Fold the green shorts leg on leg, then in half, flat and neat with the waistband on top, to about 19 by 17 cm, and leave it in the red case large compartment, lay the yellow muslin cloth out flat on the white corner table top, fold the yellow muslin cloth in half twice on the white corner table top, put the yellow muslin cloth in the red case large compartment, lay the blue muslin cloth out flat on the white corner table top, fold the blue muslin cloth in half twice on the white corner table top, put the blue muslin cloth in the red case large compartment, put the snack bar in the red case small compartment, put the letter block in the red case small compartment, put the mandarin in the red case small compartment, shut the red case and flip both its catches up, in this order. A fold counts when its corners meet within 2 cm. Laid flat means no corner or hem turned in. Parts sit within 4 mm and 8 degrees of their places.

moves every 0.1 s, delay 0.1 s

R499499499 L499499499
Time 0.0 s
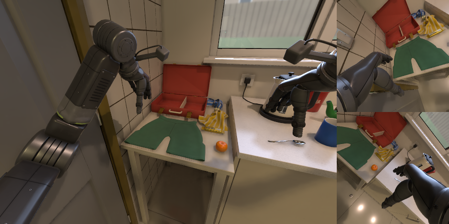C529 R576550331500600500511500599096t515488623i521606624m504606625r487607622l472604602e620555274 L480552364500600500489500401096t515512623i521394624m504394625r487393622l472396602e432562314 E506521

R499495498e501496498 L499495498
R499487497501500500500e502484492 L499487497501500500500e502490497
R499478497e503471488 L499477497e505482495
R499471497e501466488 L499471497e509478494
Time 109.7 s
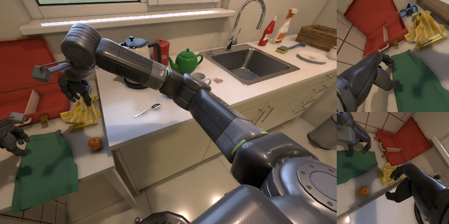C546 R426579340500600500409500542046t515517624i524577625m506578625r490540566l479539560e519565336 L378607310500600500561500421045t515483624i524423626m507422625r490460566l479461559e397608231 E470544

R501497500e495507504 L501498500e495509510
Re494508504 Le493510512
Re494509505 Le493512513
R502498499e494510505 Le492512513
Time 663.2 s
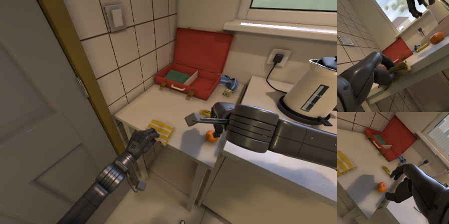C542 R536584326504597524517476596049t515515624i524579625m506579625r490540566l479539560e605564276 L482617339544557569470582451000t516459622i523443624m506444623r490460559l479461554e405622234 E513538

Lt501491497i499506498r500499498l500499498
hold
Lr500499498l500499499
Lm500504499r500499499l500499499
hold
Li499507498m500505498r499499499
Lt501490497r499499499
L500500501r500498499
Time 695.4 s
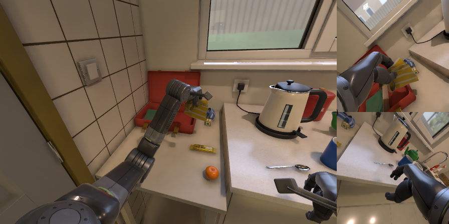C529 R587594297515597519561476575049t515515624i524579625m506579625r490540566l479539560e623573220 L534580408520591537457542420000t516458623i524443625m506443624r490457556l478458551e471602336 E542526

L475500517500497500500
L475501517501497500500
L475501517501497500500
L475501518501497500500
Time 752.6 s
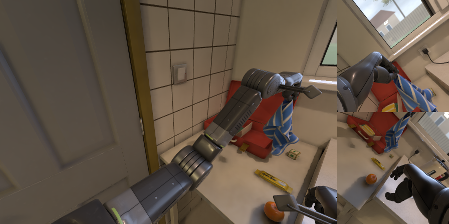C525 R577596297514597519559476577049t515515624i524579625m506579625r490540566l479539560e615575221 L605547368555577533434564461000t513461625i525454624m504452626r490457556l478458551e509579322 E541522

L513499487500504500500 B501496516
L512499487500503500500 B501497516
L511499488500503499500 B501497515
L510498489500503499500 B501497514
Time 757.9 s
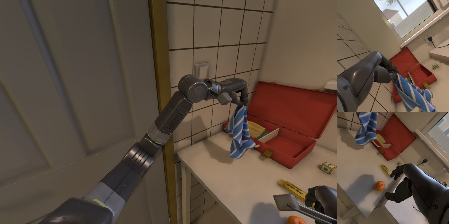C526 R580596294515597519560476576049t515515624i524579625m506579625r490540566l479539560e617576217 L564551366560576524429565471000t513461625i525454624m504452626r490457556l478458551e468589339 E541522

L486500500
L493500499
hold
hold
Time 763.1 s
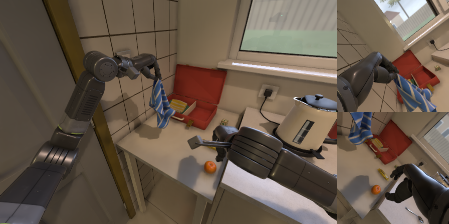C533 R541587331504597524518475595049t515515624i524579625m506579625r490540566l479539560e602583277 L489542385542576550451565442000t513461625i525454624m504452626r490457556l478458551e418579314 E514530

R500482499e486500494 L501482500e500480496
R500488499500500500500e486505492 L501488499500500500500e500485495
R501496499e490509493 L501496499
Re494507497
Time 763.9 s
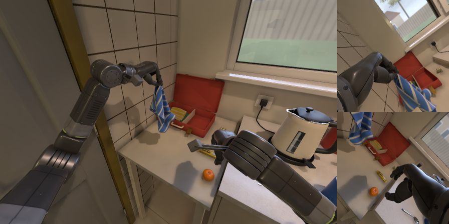C531 R541595331504597524518476595049t515515624i524579625m506579625r490540566l479539560e595599274 L490551386542576549450564442000t513461625i525454624m504452626r490457556l478458551e418587313 E514530

hold
hold
hold
hold
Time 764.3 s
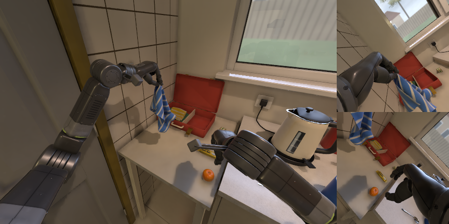C531 R541595331504597524518476595049t515515624i524579625m506579625r490540566l479539560e596599274 L490550386542576549450565442000t513461625i525454624m504452626r490457556l478458551e418587313 E514530

hold
R500497499500501502500t500504500i500497500m500497500 L501497497500502500500
R500496499501502504500t500506500i500495500m500495500 L501496496500503500500
R499495499501503507500i500495500 L502495495500505501500
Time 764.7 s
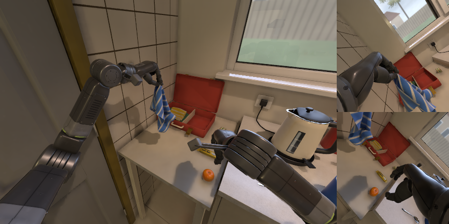C531 R540594331502597524520476595044t515518624i524576625m506576625r490540566l479539560e595599274 L490550385543576548449565443000t513461625i525454624m504452626r490457556l478458551e418586313 E514530

R498494499502504509500t500501500i500499500m500500501 L502495495499507501500
R497493499502505510500t500505499i500497500m500498500r500500499l500500499 L503494494499508501500
R497493499502506511500t500501500i500498500r501500500 L503494493499509501500
R496493499502506511500t500504500i500497500m500497499 L503493493500509501500i496507497
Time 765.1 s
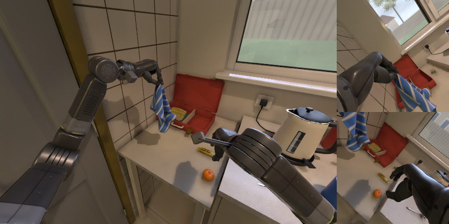C531 R539592331491596526529477593036t515522624i524573625m506573625r490540566l478539559e593602273 L491548383547578542442563448000t513461625i525454624m504452626r490457556l478458551e418584314 E514530

R496494500502505511500t500509498i499495499m500494498r500500497l501500498 L503493492500509500500
R495494500502505511500t500499500i500501500m500499500r499500500l501500500 L503493492500509500500
R495494501502505511500i500502500m500501501l500500501 L503493492499509501500
R495494501502505511500 L503492493499509501500
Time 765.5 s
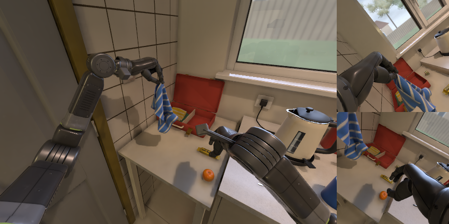C531 R536590332478593530539480590033t515523624i524572625m506571625r490540565l479539559e590605273 L492546380551578536436562455000t513460625i523453624m504452626r490457556l478458551e419582315 E514530

R495495501501506511500 L504493492500509501500
R494496501501506511500 L504493492500509500500
R494496501502505511500 L503493492500508501500
R494497501502505511500 L503493492499509501500
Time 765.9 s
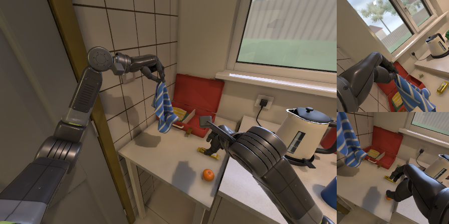C531 R533588333466588534549486586036t515522624i524572625m506572625r490540566l478539560e586608273 L493544378554579529430562463000t512460625i523454624m504452626r490457556l478458551e421580316 E514530

R493497501502505511500e493507498 L504493492499509501500
R493498502502506511500e498503498 L504492492499509500500
R493499502502505511500e503501498 L503493492500509501500
R493499502503503511500e502504495 L503493492500510501500
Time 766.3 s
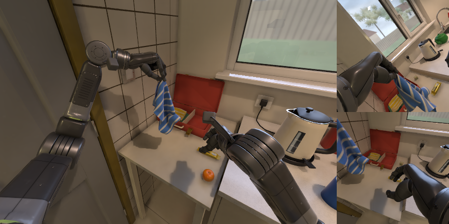C531 R530588334456581539557492582036t515521624i524572625m506572625r490540566l478539560e585610272 L494542375557580521425560472000t512460625i523454624m504452626r490457556l478458551e423577318 E514530

R493499502505501511500e500510491 L503492492500511501500
R493499503506499511500 L504492492500512501500
R493500505506499511500 L504493491500512502500
R492500507505498511500 L504493491500512502500i498508497
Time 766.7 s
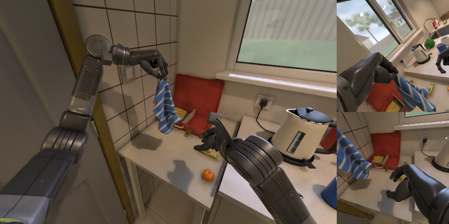C531 R526588336444570544558495581036t515521624i524572625m506572625r490540566l478539560e584614268 L495539372558581512421559484000t512460625i523454624m504452626r490457556l478458551e427573320 E514530

R492500508505498512500 L504492491500512502500
R492501509506498512500 L503493492500512502500
R491501509506499511500 L503492491500512502500
R490500510506499511500 L504492491500512502500
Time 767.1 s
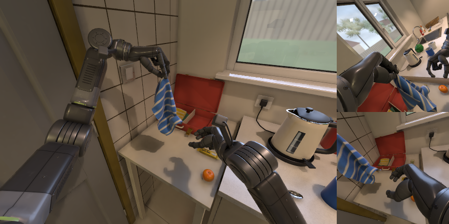C531 R522588341433557547556498583036t515521624i524572625m506572625r490540566l478539560e582620263 L496537368557582502418557498000t513460625i524455624m504452626r490457556l478458551e431567321 E514530

R490500511506499511500e500506492 L504493491500512502500
R491501511506498511500e507502493 L504493491500511502500
R493501510505498510500e505502495 L504493492500510501500
R494500507504499508500e498505495 L503494493500508501500
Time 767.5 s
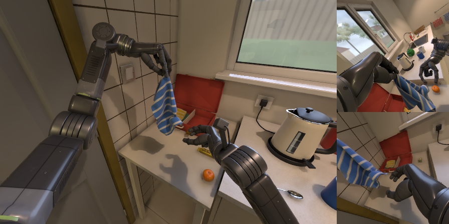C531 R518588346424543549554500584036t515521624i524572625m506572625r490540566l478539560e582622261 L498535365555583493417555511000t513460625i524455624m504452626r490457556l478458551e436561322 E514530

R495500505503500506500 L502496494500506501500
R496499502 L501497495500504501500
R499499500501500501500 L501498497
hold
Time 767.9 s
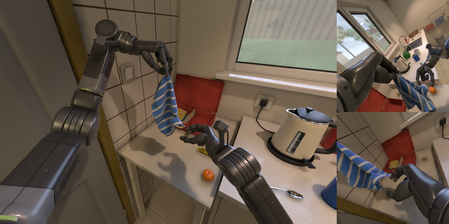C531 R516588347422537550554500584036t515521624i524572625m506572625r490540566l478539560e581623260 L498534363553584490418554516000t512460625i524455624m504452626r490457556l478458551e437559322 E514530

R501499499
hold
hold
hold
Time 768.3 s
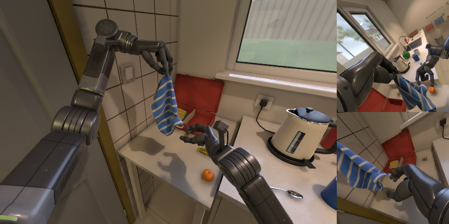C531 R516588347422537550554500584036t515521624i524572625m506572625r490540566l478539560e581623260 L498534364553584490418554516000t512460625i524455624m504452626r490457556l478458551e437559322 E514530

hold
hold
hold
hold
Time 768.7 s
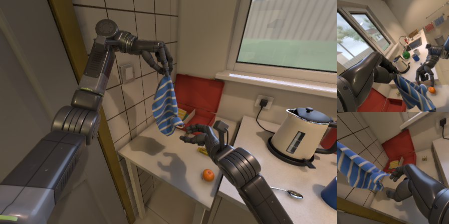C531 R516588347422538550554500584036t515521624i524572625m506572625r490540566l478539560e581623260 L498534364553584490418554516000t512460625i524455624m504452626r490457556l478458551e437559322 E514530

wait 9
R499500499501500501500
R498502500502500502500
R497504501502500504500
R496505501503500505500
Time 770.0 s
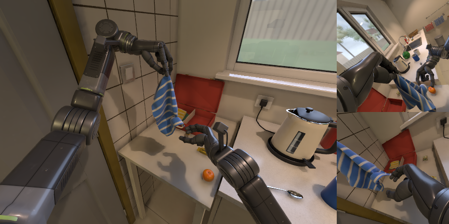C531 R515589348421534551554500584036t515521624i524572625m506572625r490540566l478539560e580625258 L498534364553584490418554516000t512460625i524455624m504452626r490457556l478458551e437559322 E514530

R494505502504500505500e497507492
R493505502504499506500e500505493
R493505503504500506500e500504494
R493505503504500506500e499503495
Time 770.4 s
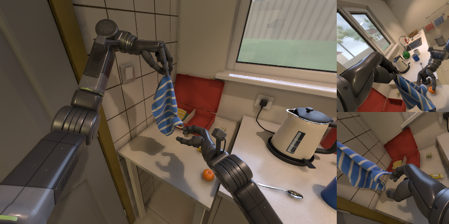C531 R512591349419526552554500584036t515521624i524572625m506572625r490540566l478539560e579627255 L498534364553584490418554516000t512460625i524455624m504452626r490457556l478458551e437559323 E514530

R492505503503500505500e498502497
R492504503502500503500e498501500
R490503504501500502500e497499504
R490502505e497497507
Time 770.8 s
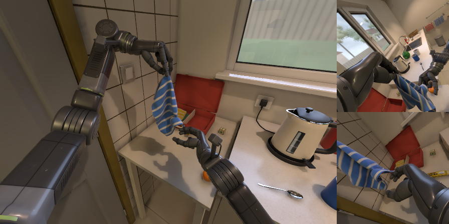C531 R508593352417520553554500584036t515521624i524572625m506572625r490540566l478539560e578627255 L498534364553584490418554516000t512460625i524455624m504452626r490457556l478458551e437559323 E514530

R490502506e495497507
R489501506
R489501506
R489501506
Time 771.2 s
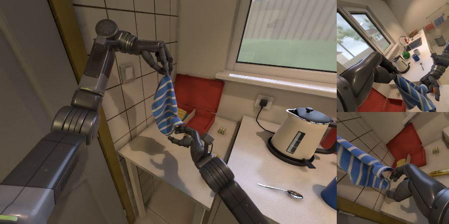C531 R504594354417520553554500584036t515521624i524572625m506572625r490540566l478539560e575626258 L498534364553584490418554516000t512460625i524455624m504452626r490457556l478458551e437559322 E514530

R489501506
R489501506
R491500505
R494500503
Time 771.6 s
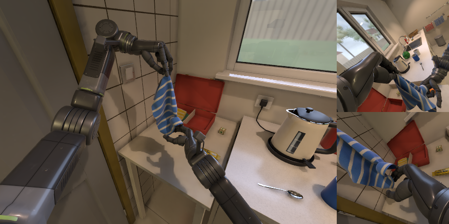C531 R499595357417520553554500584036t515521624i524572625m506572625r490540566l478539560e570626260 L498534364553584490418554516000t512460625i524455624m504452626r490457556l478458551e437559322 E514530

R498499501
hold
hold
hold
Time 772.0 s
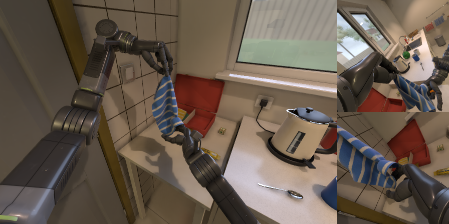C531 R499595358417520553554500584036t515521624i524572625m506572625r490540566l478539560e569626260 L498534364553584490418554516000t512460625i524455624m504452626r490457556l478458551e437559322 E514530

hold
hold
hold
hold
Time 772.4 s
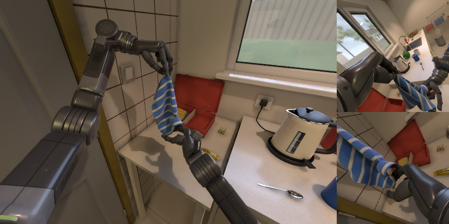C531 R499595358417520553554500584036t515521624i524572625m506572625r490540566l478539560e569626260 L498534364553584490418554516000t512460625i524455624m504452626r490457556l478458551e437559322 E514530

hold
hold
hold
hold
hold
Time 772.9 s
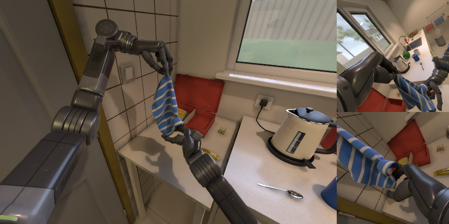C531 R499595358417520553554500584036t515521624i524572625m506572625r490540566l478539560e569626260 L498534364553584490418554516000t512460625i524455624m504452626r490457556l478458551e437559322 E514530

Rm500499500
R502498498t500502500
R502497498t500507499i500498500m500497499r500500499l501500499
R502497498t500505500i500496500m500496500r501500500l501500500
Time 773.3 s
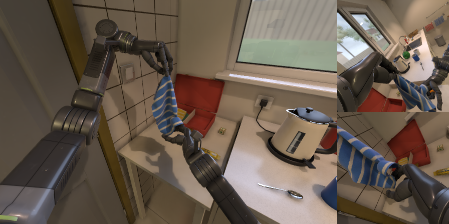C531 R499594358417520553554500584032t515524624i524572625m506570625r490540566l478539559e570626260 L498534364553584490418554516000t512460625i524455624m504452626r490457556l478458551e437559322 E514530

R501497498i500496500m500496500
R501497497t500502500i500496500m500496500r500500501
R501497497t500502500i500496500
Rt500503500i500499500r500500499
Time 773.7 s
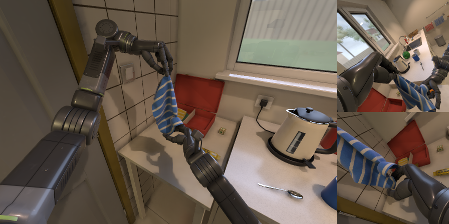C531 R499594357417520553554500584023t515528624i524566625m506565625r490540566l479539559e570626260 L498534364553584490418554516000t512460625i524455624m504452626r490457556l478458551e437559322 E514530

Rt500500501i500499500r499500500
Rt500501500i500499500m500499500r500500499
Rt500507498i500495499m500496499r500500498l500500498
Rt500503500i500497500m500498500r500500501l500500501
Rt500505499i500499500m500499500r500501500l500499500
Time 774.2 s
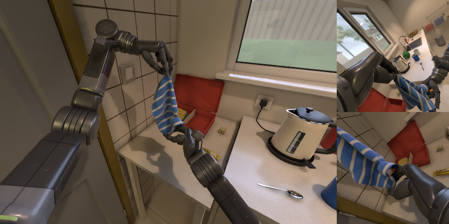C531 R499594357417520553554500584015t515532623i524563625m506563624r490540565l479539558e570626260 L498534364553584490418554516000t512460625i524455624m504452626r490457556l478458551e437559322 E514530

Rt500498501m500500501r500500501l500500501
Rt500502500i500499500m500499500
Rt500507498i499496499m500496499r500500497l501501498
Rt500501500i500497500m500498500r500500501l501500500
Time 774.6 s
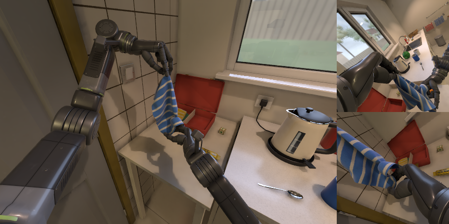C531 R499594357417520553554500584011t515535623i523561625m506561625r490540565l479539559e570626260 L498534364553584490418554516000t512460625i524455624m504452626r490457556l478458551e437559322 E514530

Rt500502500i500499500m500499500r500500501
Rt501507498i500498499m500497499r500501498l500500498
Rt501514495i499494498m500493497r500500497
Rr500500497
